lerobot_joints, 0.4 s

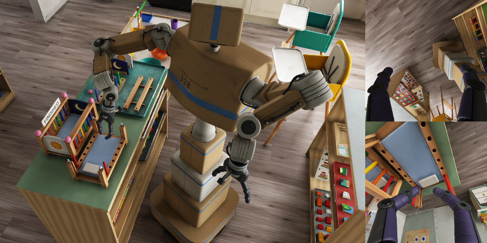R joints 66 50 -80 110 -73 -34 53, 412 -298 223, 35 2 -94, 0 100 2, 26, tips 0 -22 146, 0 21 147. L joints -18 146 15 120 -48 37 -118, 324 373 455, 0 0 -100, 0 -100 0, 126, tips 0 75 146, 0 -74 147. Torso joints 697. Base. Camera 861 604 1439, -49 -43 -76, -69 72 4
{"right_j1.pos": 66.0, "right_j2.pos": 49.8, "right_j3.pos": -80.4, "right_j4.pos": 110.5, "right_j5.pos": -73.1, "right_j6.pos": -33.9, "right_j7.pos": 53.1, "right_grip.pos": 20, "right_thumb_x.pos": 0.0, "right_thumb_y.pos": -21.6, "right_thumb_z.pos": 146.1, "right_index_x.pos": 0.0, "right_index_y.pos": 20.7, "right_index_z.pos": 146.8, "left_j1.pos": -18.0, "left_j2.pos": 146.4, "left_j3.pos": 15.0, "left_j4.pos": 120.0, "left_j5.pos": -47.5, "left_j6.pos": 37.2, "left_j7.pos": -117.7, "left_grip.pos": 100, "left_thumb_x.pos": 0.0, "left_thumb_y.pos": 74.5, "left_thumb_z.pos": 146.0, "left_index_x.pos": 0.0, "left_index_y.pos": -74.1, "left_index_z.pos": 146.5, "t1.pos": 697.0, "forward.pos": 0.0, "left.pos": 0.0, "turn_left.pos": 0.0}

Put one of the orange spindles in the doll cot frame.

{"right_j1.pos": 57.8, "right_j2.pos": 71.2, "right_j3.pos": -82.0, "right_j4.pos": 121.4, "right_j5.pos": -58.0, "right_j6.pos": -33.3, "right_j7.pos": 39.2, "right_grip.pos": 20, "right_thumb_x.pos": 0.0, "right_thumb_y.pos": -21.7, "right_thumb_z.pos": 146.1, "right_index_x.pos": 0.0, "right_index_y.pos": 20.8, "right_index_z.pos": 146.8, "left_j1.pos": -18.2, "left_j2.pos": 146.4, "left_j3.pos": 15.1, "left_j4.pos": 119.9, "left_j5.pos": -47.5, "left_j6.pos": 37.0, "left_j7.pos": -117.6, "left_grip.pos": 100, "left_thumb_x.pos": 0.0, "left_thumb_y.pos": 74.5, "left_thumb_z.pos": 146.0, "left_index_x.pos": 0.0, "left_index_y.pos": -74.1, "left_index_z.pos": 146.5, "t1.pos": 697.7, "forward.pos": 0.1, "left.pos": 0.1, "turn_left.pos": 0.0}
